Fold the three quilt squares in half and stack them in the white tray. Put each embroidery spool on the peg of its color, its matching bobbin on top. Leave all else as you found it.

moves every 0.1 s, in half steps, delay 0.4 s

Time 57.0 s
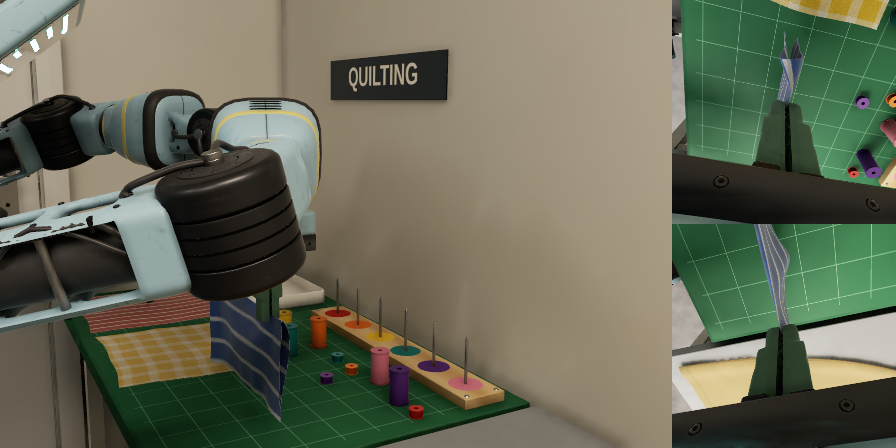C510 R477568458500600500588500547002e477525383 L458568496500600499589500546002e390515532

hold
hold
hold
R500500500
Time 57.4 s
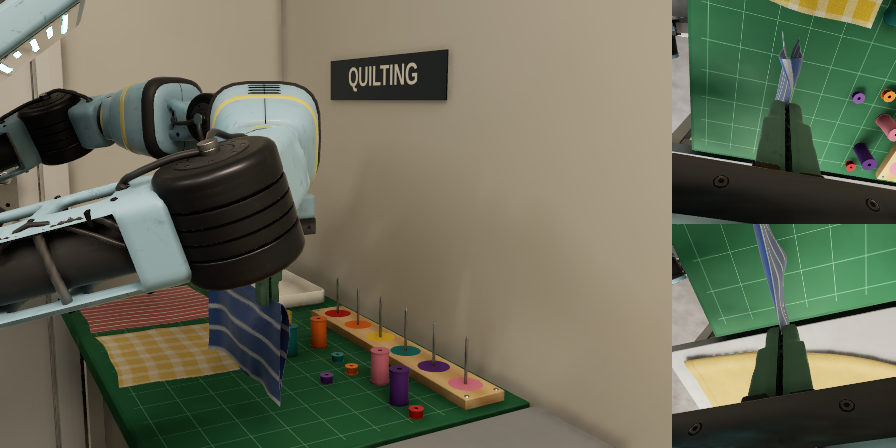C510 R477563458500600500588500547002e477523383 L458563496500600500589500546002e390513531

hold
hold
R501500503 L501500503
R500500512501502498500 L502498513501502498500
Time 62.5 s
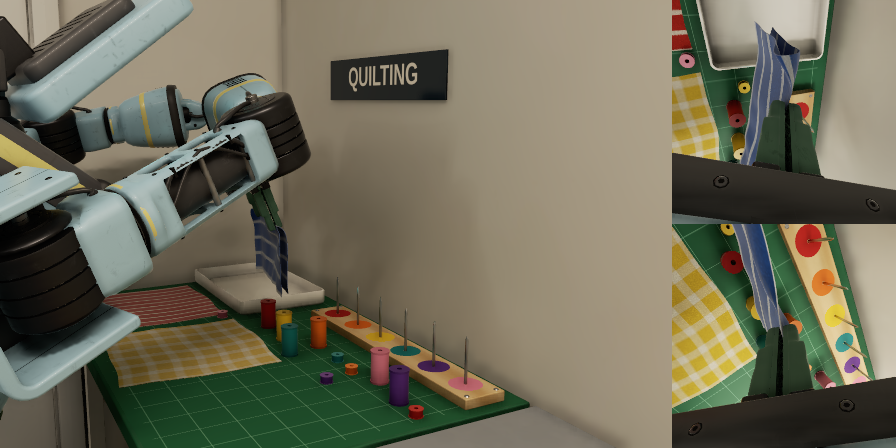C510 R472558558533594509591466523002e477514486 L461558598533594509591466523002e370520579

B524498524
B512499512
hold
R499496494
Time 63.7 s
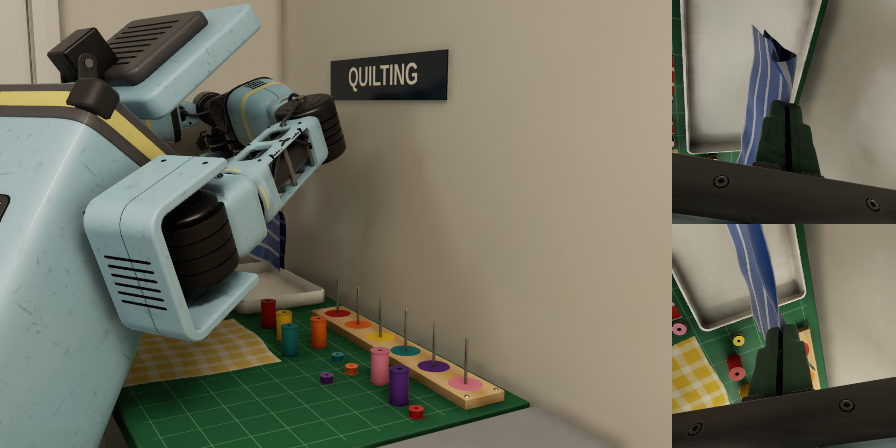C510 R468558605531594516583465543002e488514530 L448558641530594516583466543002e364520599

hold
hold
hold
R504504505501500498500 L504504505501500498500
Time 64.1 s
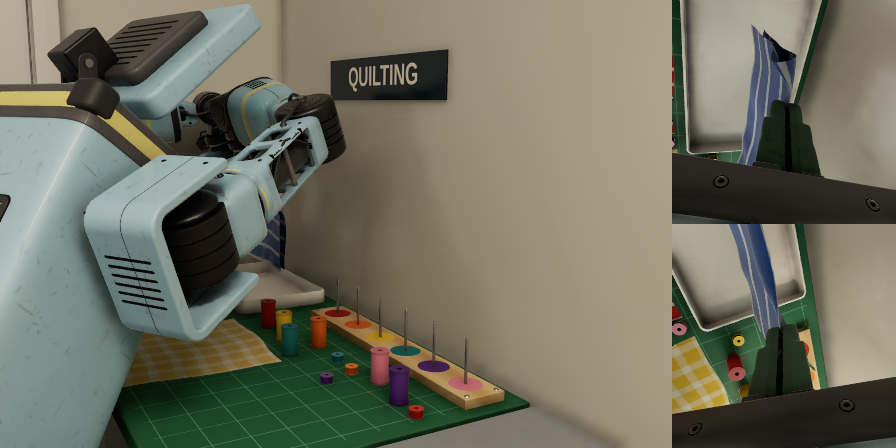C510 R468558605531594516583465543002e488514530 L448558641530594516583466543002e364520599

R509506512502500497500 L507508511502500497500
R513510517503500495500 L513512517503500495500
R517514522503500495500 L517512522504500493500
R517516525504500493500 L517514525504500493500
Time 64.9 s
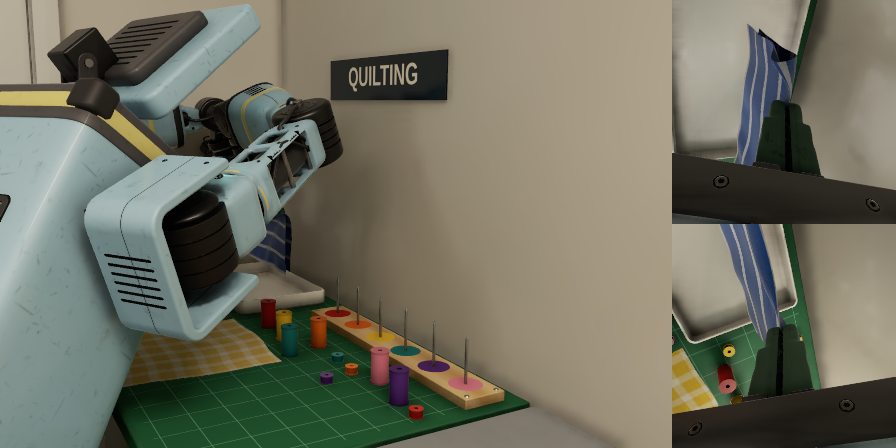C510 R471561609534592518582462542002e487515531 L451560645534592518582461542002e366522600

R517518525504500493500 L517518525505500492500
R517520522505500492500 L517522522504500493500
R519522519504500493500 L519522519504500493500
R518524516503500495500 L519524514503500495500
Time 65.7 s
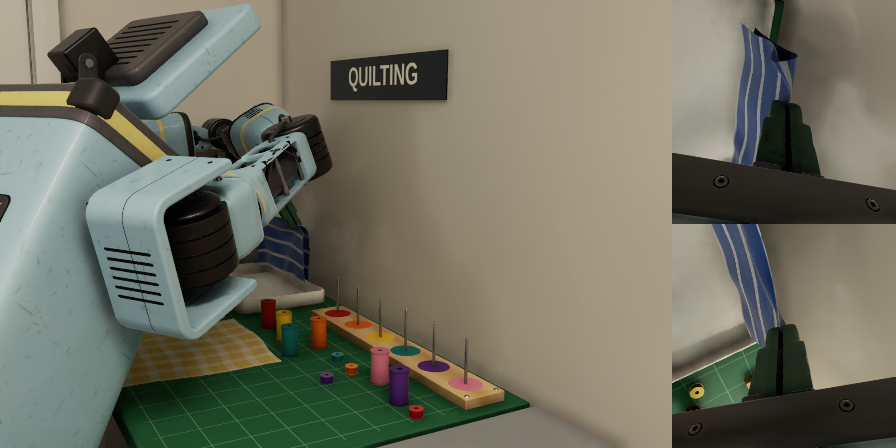C510 R479569619544587523577451540002e483522535 L459569656544587523577450540002e372529599

R507510504501500498500 L505512503
hold
L502502501
R500500500
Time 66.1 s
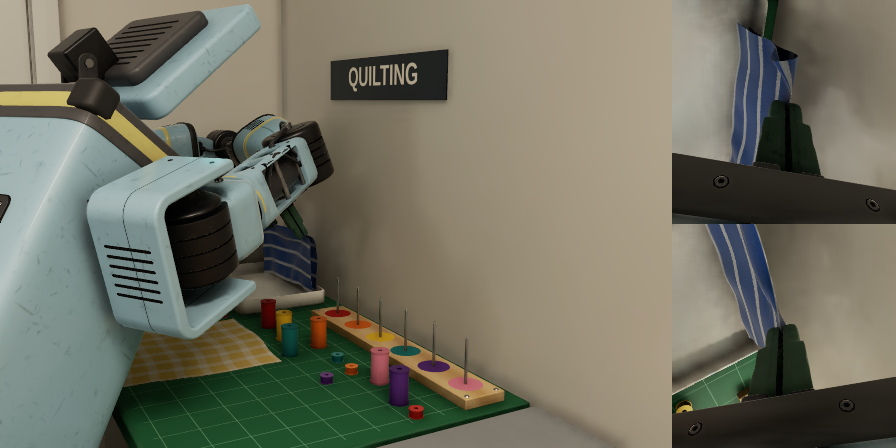C510 R482574621546585525575448540002e483524535 L462574657546585525576448539002e374533599

L500500500
hold
hold
hold
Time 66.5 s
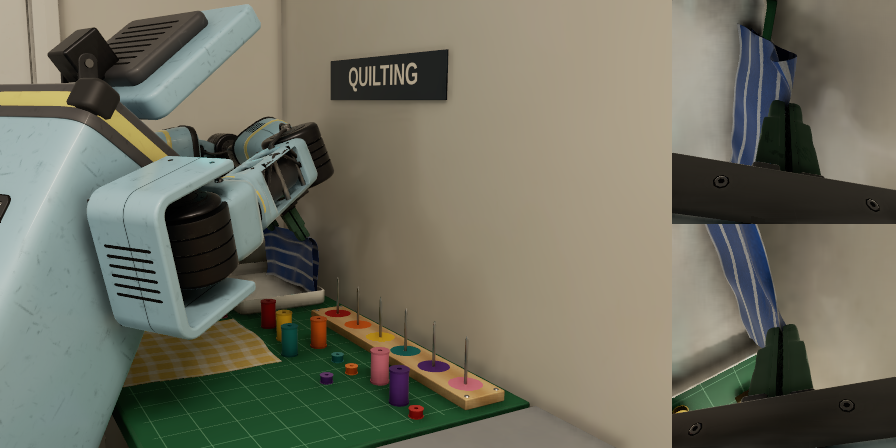C510 R483575621547585525575447540002e483525536 L462575658547585525575447539002e375534599

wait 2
R495506497499500502500 L495504497
R490512494498500503500 L490510494498500503500
R484516492497500505500 L485518493497500505500
R482520491496500507500 L482522491496500507500
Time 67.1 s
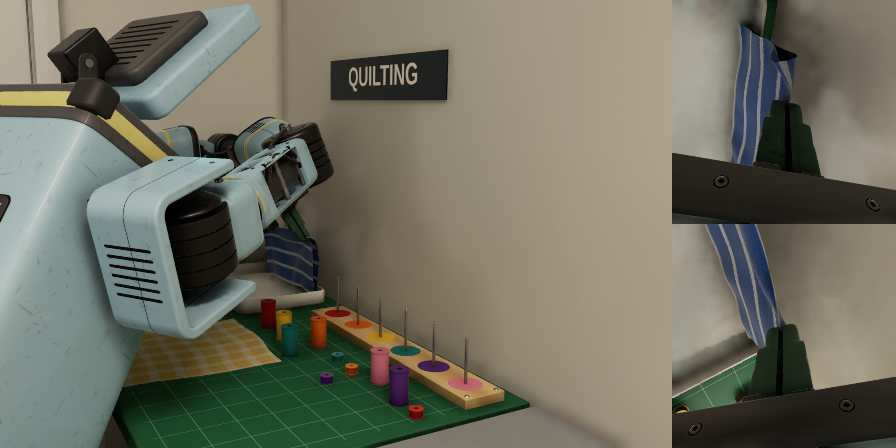C510 R483575621547585525575447540002e483525536 L462575658547585525575447539002e375534599

R479524489496500507500 L479524489495500508500
R478526486496500507500 L477524488495500508500
R478526486495500508500 L477524488496500507500
R479524489495500508500 L479524489496500507500
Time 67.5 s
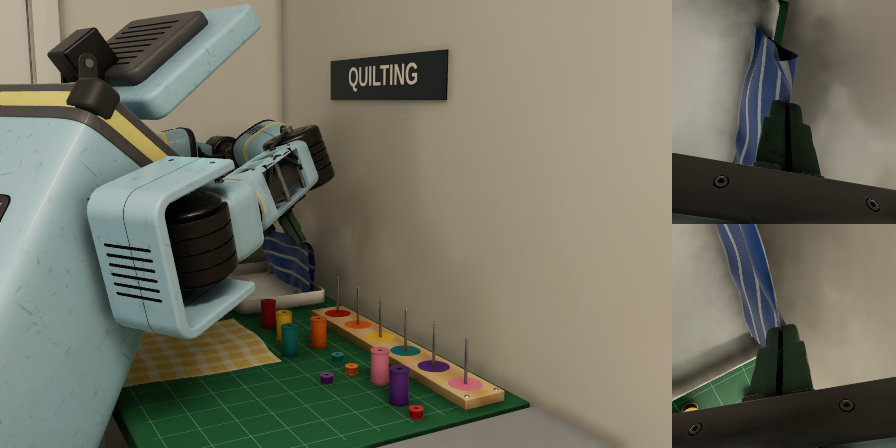C510 R481577620544586524576450540002e483526536 L460577657545586524576449540002e373534599

R479524489495500508500 L479524489496500510500
R477526488495500508500 L477524488496500510500
R477526488496500510500 L477524488495500508500
R477526488496500510500 L477524488495500508500
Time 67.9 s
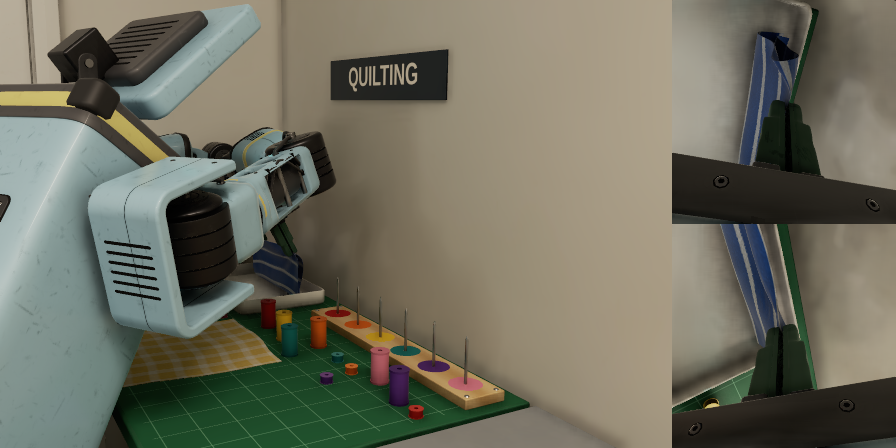C510 R476583618539589521579455542002e484528536 L456583654540589521579455541002e370536601

R480524487495500508500 L479526489495500508500
R480524487495500508500e499504502 L479526489495500508500
R479526489495500508500e500508500 L477526488494500510500
R477524488495500508500e498512503 L477524488495500511500
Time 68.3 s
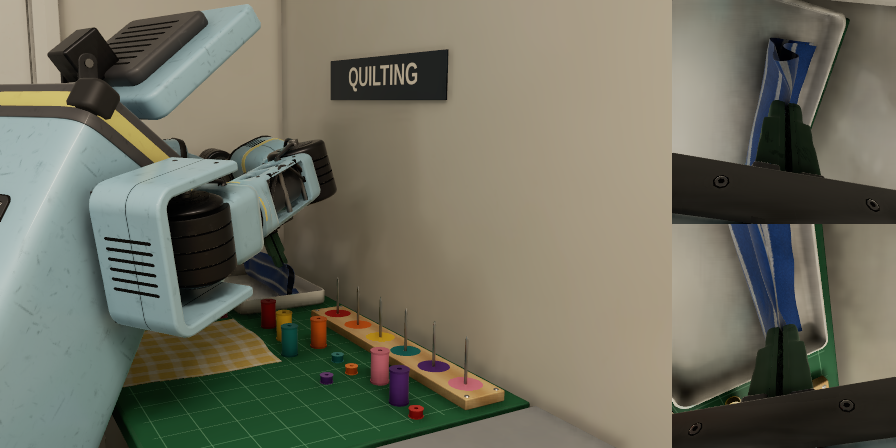C510 R470589615533593518582463543002e485531536 L450588651533593517582463543002e367537602

R475524487495500508500 L477522488496500510500
R477522488496500510500 L477520488496500507500
R475524487496500510500 L475524487495500508500
R477522488495500508500 L477522488495500508500
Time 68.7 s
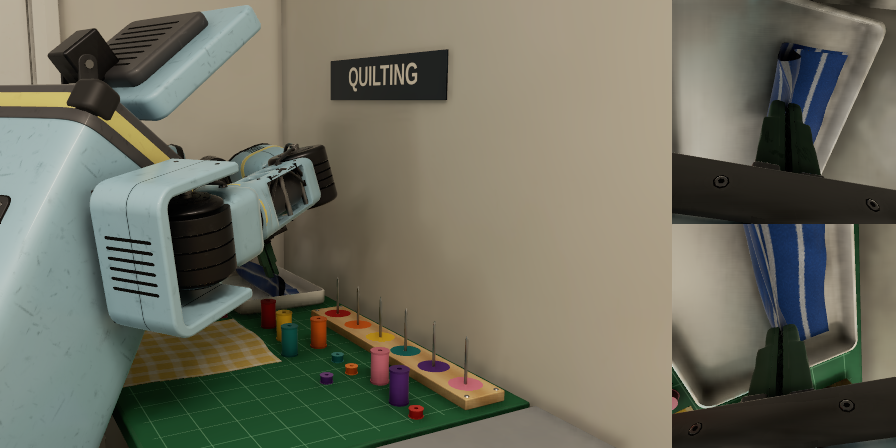C510 R466593613528595515584469544002e485533536 L446593649527595514584469544002e365538602

R480520487495500508500 L479518489495500508500
R483516489496500507500 L480516490496500507500
R486512492497500505500 L486512492499500506500
R489508495498500503500 L492508495500500504500
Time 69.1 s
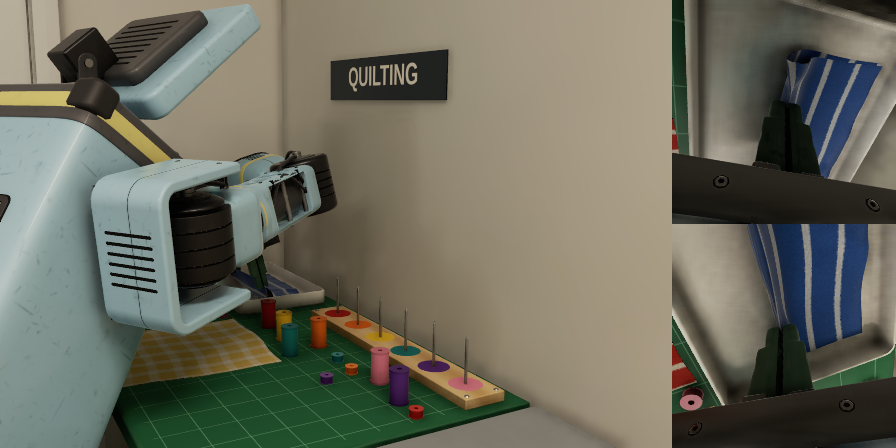C510 R461598610521597511586476545002e485536537 L441598646521597511586476545002e363539603

R495504497 L495504497
hold
L500500500
hold
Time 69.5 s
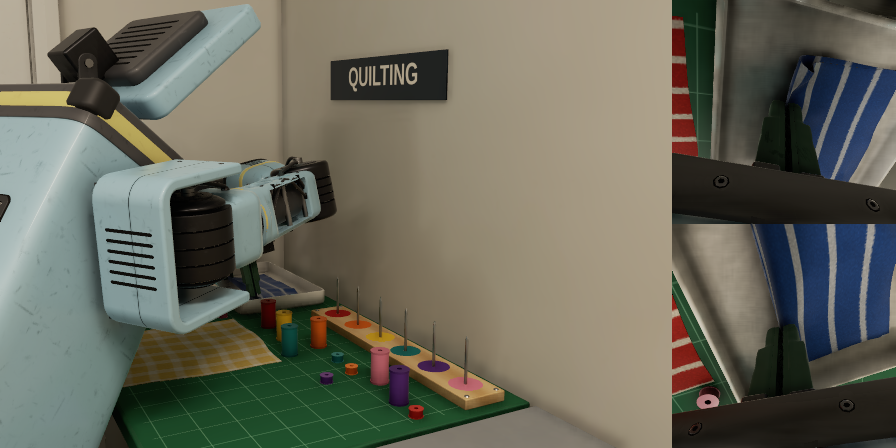C510 R457602607516598508587482546002e485539537 L436602644516598509587482545002e361540603

hold
R498500499499500502510 L497500501499500502510
R495500497499500502515 L494500499499500502515
R493500496499500502500 L493498496
R492498497499500502506 L493498496499500502506
R494498499499500502500 L493498496
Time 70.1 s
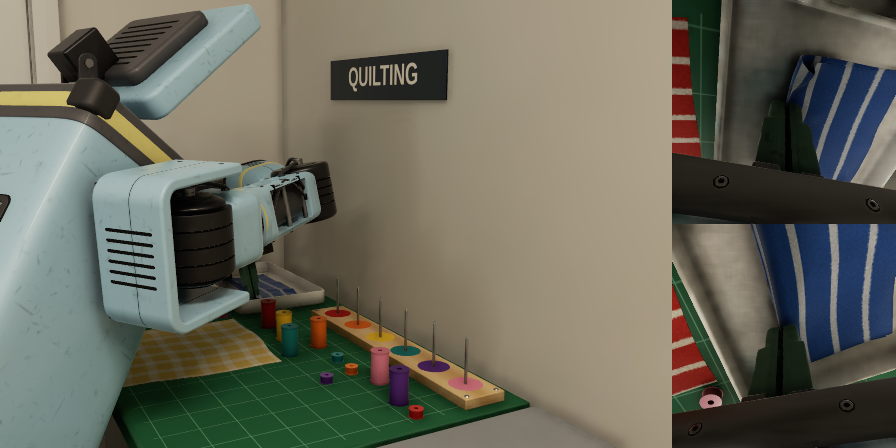C510 R456602607516598508587482546002e485539537 L436602644515598508587483545002e361540603

R495498497499500502505 L495498497499500502505
R493498496498500503500 L494498499498500503500
R495498497 L494498499
R497500498
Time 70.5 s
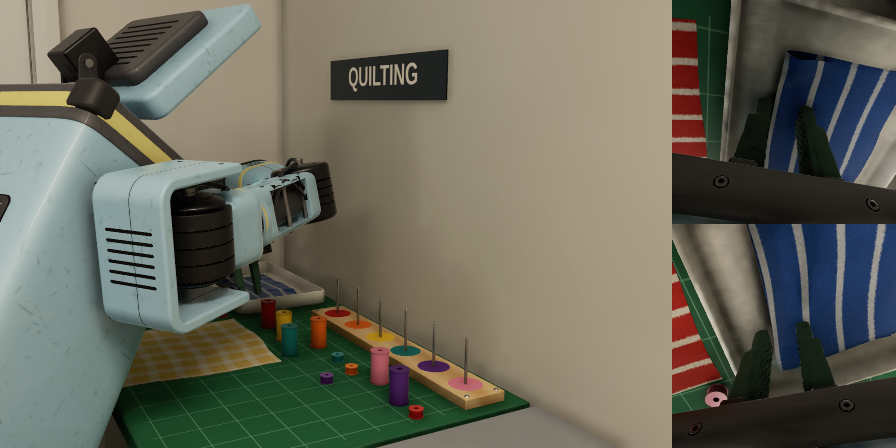C510 R455602607514599507587484546022e485539537 L435602643514599508587484546022e360540604

hold
hold
hold
R500492500 L501492498499500502500
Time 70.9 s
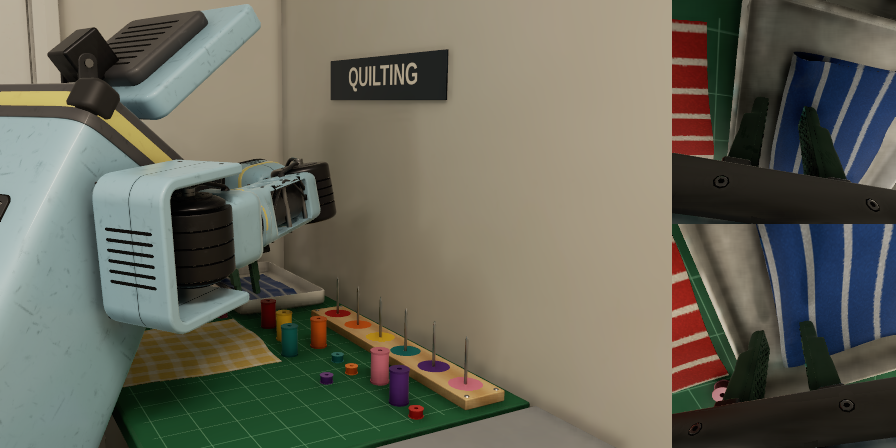C510 R454602606512599506588486546028e485539537 L433602643512599506588486546028e359539604

R498486499499500502500 L499484497
R499478497498500503500 L499476497498500503500
R499472497498500503500 L498472496e506480499
R499468497497500505500 L499470494498500503500e508476498
R498470496 L498470496497500505500
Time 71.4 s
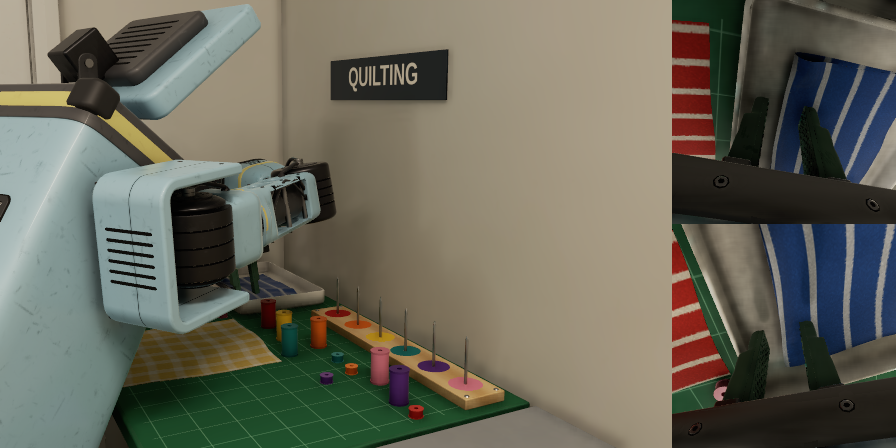C510 R454601606512599506588486546028e485539537 L433601643512599506588487546028e359539604

R498478496498500503500 L499478497
R499486497 L501486498
hold
hold
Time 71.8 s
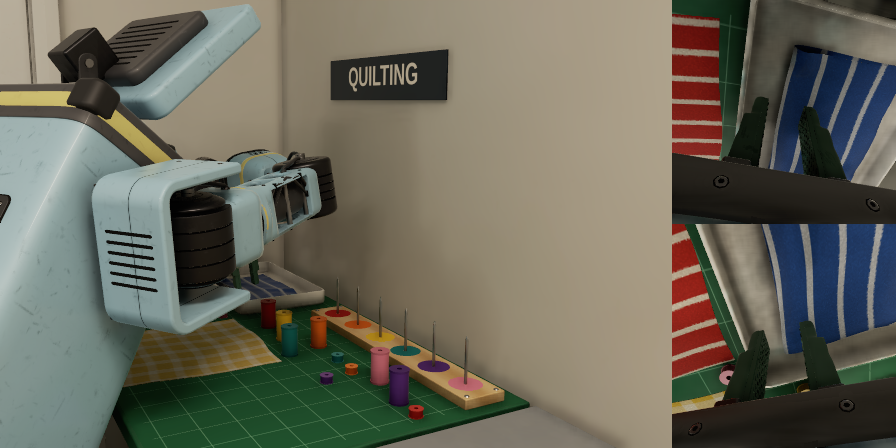C510 R453596605510599505588489546028e486537536 L433596642510599505588489546028e360535603

hold
R505492489499500502500 L505492489501500503500
R511482474498500503504 L510482476500500504504
R520474461499502506500e548482476 L519474462497500505500
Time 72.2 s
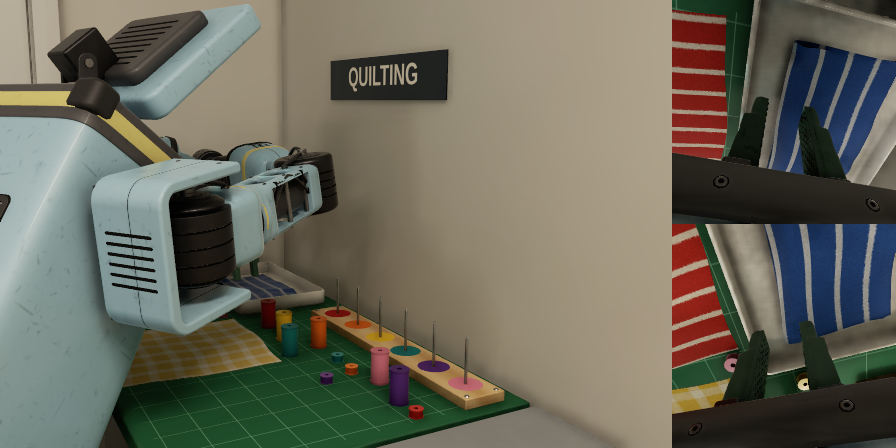C510 R453592605508600504588491546028e486535536 L433592641508600504588491546028e361533603

R522474450499502506500e554476470 L523472451497500505500
R522480438497502505500 L524476442497502505500
R519484432495504504506 L521484436498504503506
R517494428496504502500 L521494433498504503500
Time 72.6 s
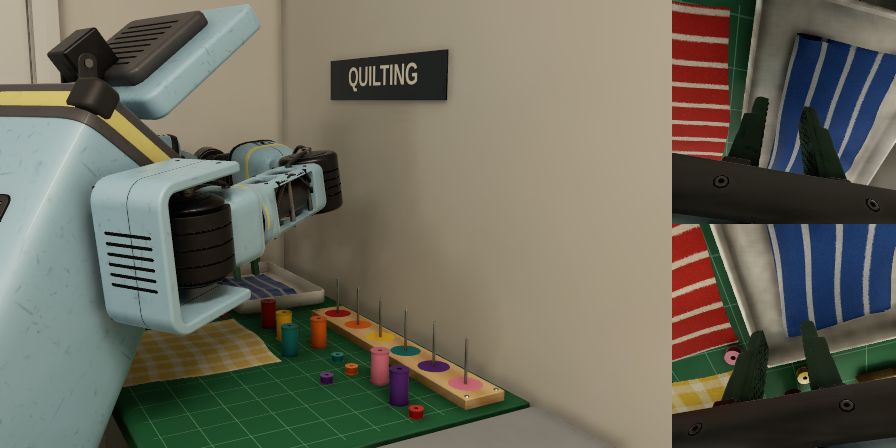C510 R454591603507600503588492547029e489534535 L433591640507600504588492546028e362532602

R514500429499506502500 L519498432499506502500
R512502427499506502500 L520502430499506502500
R510502426498506503505 L520502430499506502505
R510502426498506503500 L520500430499506502500
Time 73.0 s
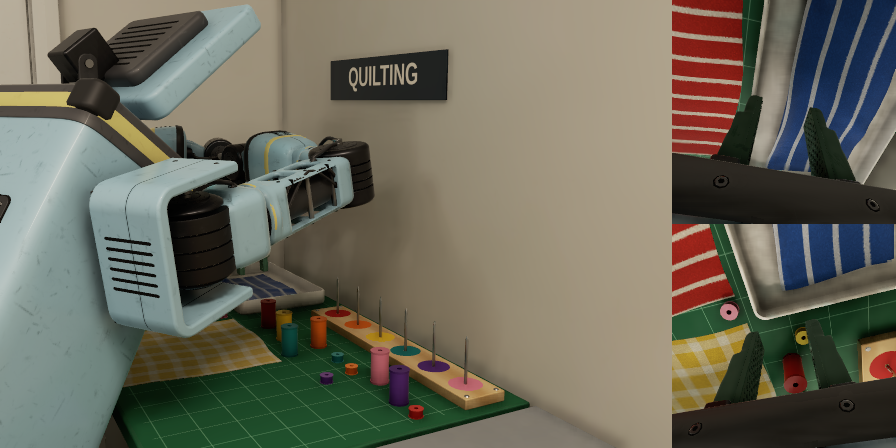C510 R459585589503600502589496545038e502531527 L439585627503600502589496545038e365529601

R510502426497506501500e538492458 L518500429499506502500
R512500427497506501500 L518502429500506500500
R512500427499506502500 L518502429498506499500
R512502427499506502500 L519502432497506501500
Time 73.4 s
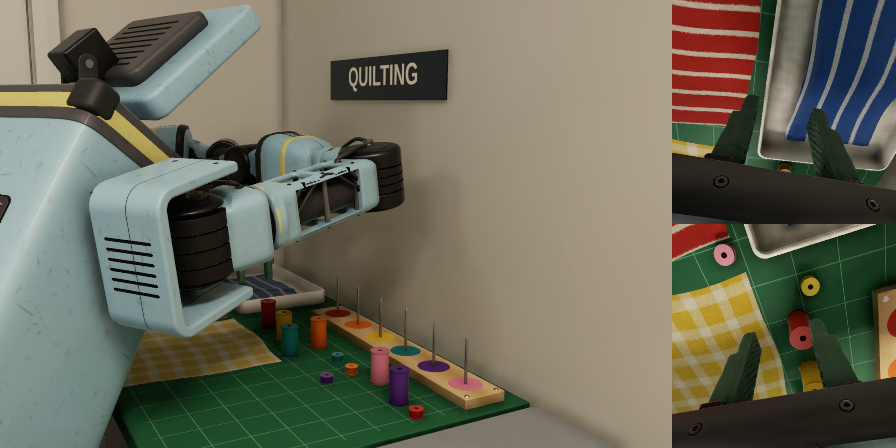C510 R461585574502600502591498541043e513531518 L443585612502600501591498541043e367527601

R511502429497506501500 L519500432499506502500
R509500437497504501500 L516500440499504502500
R508500446499504502507 L513500449499504502507e521490489
R507500459 L510500461
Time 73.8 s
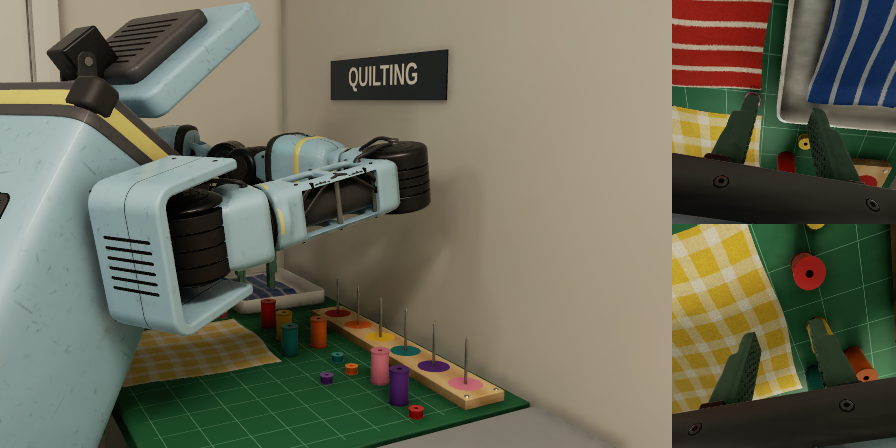C510 R464585557501600501593499537043e521530508 L447586596501600501593498537043e370526599

R504500472499502502500 L508500472500502500500
R501500487 L503502488
hold
L500500500
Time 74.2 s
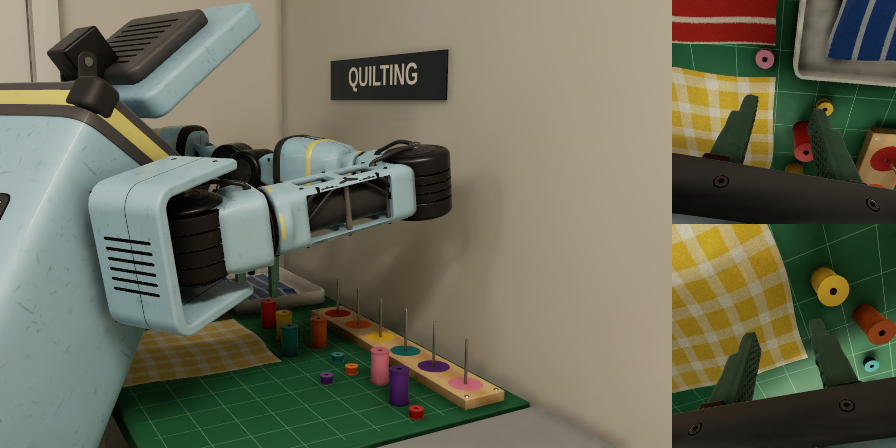C510 R466586544500600501594499533048e527531498 L450586583500600500594500534049e376524597

hold
hold
hold
B495500502
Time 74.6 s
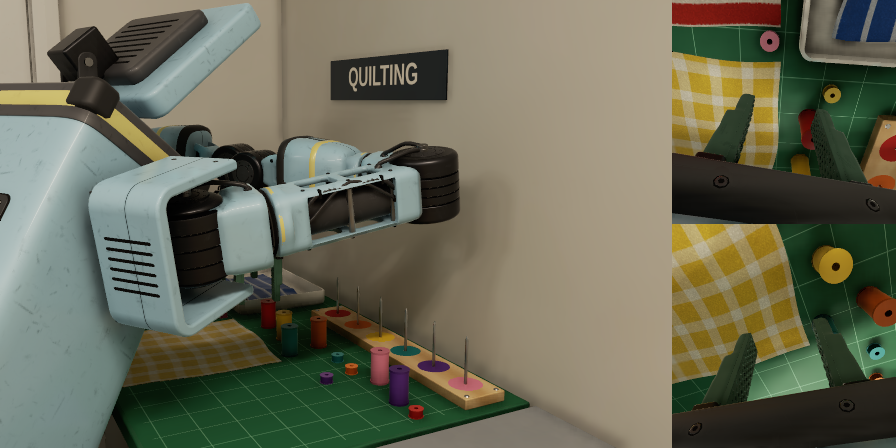C510 R466586540500600500595500533050e529531496 L451586579500600500594500533050e377524596

B484501508
B468501516
B455501522
B449501524
B451502524
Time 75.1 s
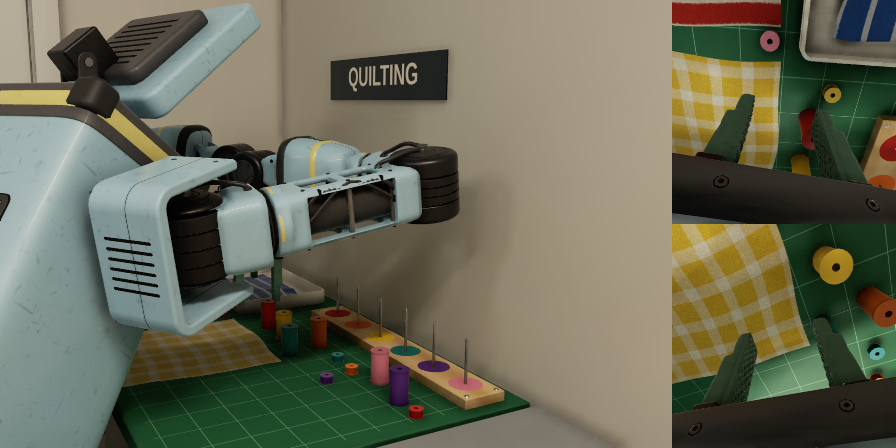C510 R466586540500600500594500533050e528531495 L451586579500600500594500533050e377524595

R502502501 B459501520
B473501513
hold
hold
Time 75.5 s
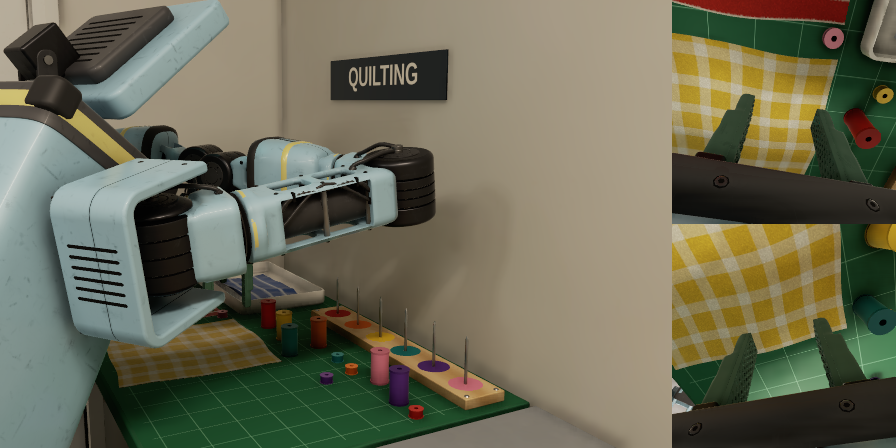C510 R453585529500600500592500538050e518531489 L435585567500600500592500538050e361524580

hold
hold
hold
hold
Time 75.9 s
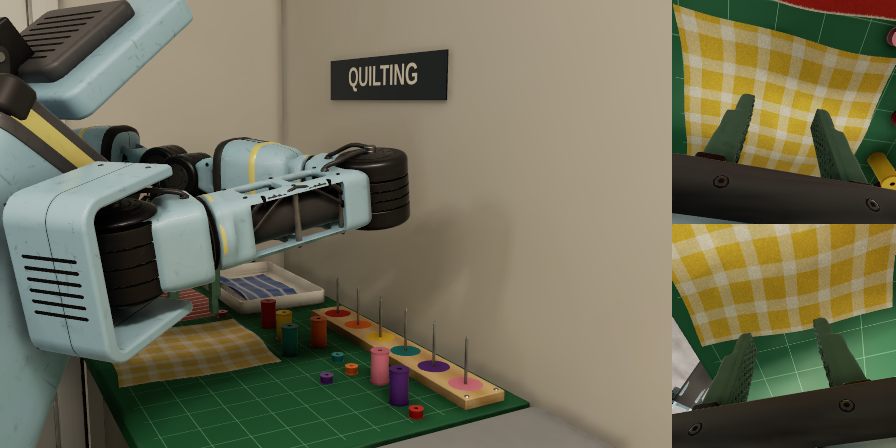C510 R443585520500600501591500542050e510531483 L424585558500600501591499542050e349524567

hold
hold
hold
R500510500 L500510500
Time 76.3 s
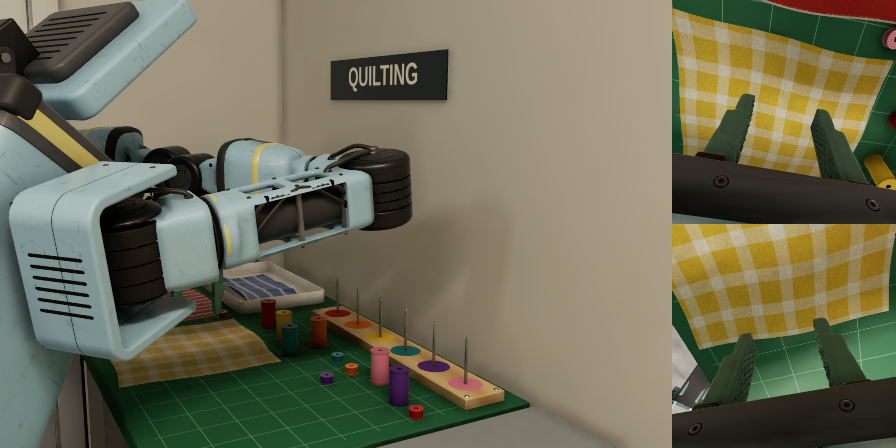C510 R444586521500600500591500542050e511531484 L425585559500600500591500542050e350524568

R500522500 L500524500
R500534500 L500536500
R499542502 L500542500
R498548499 L500548500
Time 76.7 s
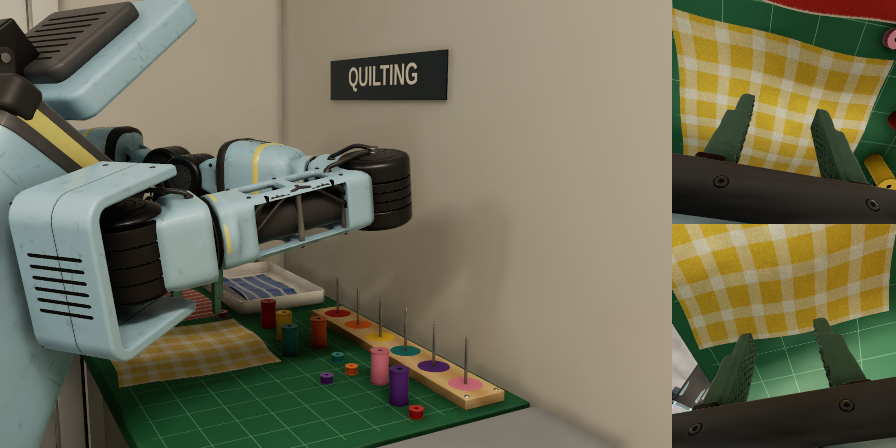C510 R444586521500600500591500542050e511531484 L425586559500600500591500542050e350524568

R500548500 L500550500
R500544500 L500546500
R499538502 L500538500
R500528500 L500528500
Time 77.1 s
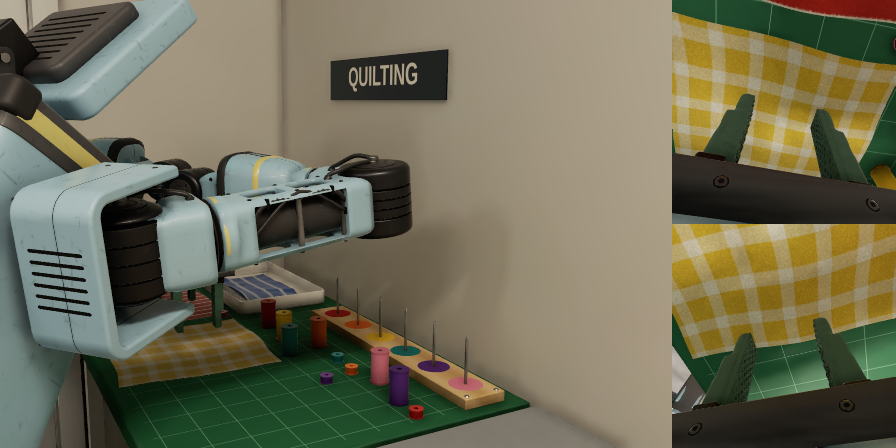C510 R444591521500600500591500542050e511535484 L425591559500600500591500542050e350528569

R500520500 L500520500
R500512500 L500514500
R500510500e495498504 L500510500
R500508500 L500508500
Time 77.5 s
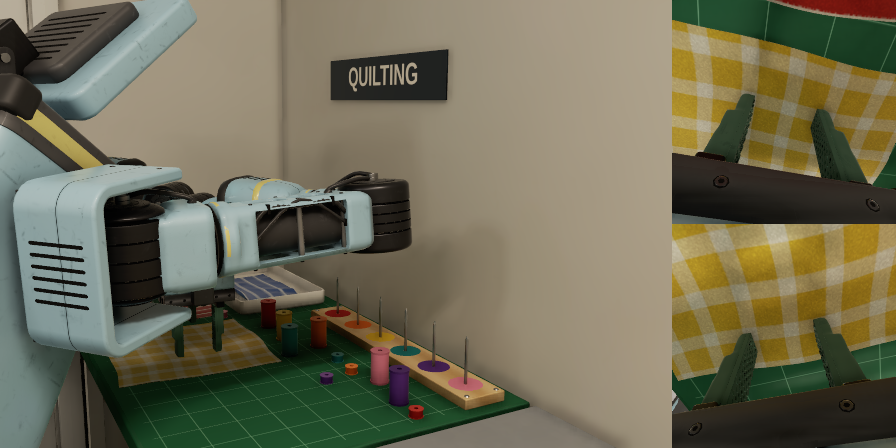C510 R444602521500600500591500542050e511541485 L425602559500600500591500542050e351533569

R500506500 L500506500
R500506500 L500506500
hold
R500504500
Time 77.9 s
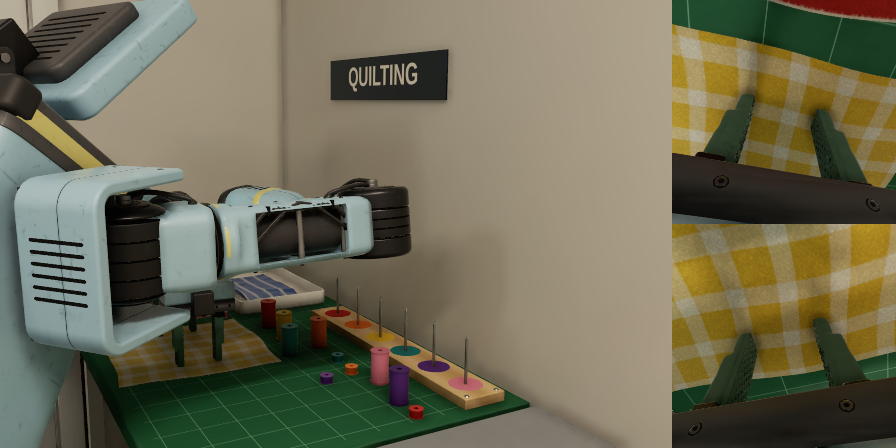C510 R444605521500600500591500542050e511542485 L425606559500600500591500542050e351535569

hold
hold
R500504500498500499494 L500504500500500500494
hold
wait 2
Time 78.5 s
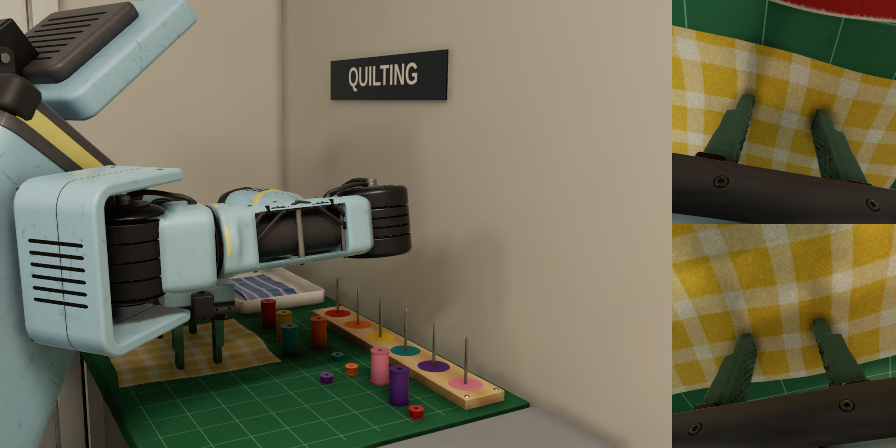C510 R444606521500600500591500542050e511542485 L425607559500600500591500542050e352536569

R500504500500500500497 L502504501500500500497
hold
hold
hold
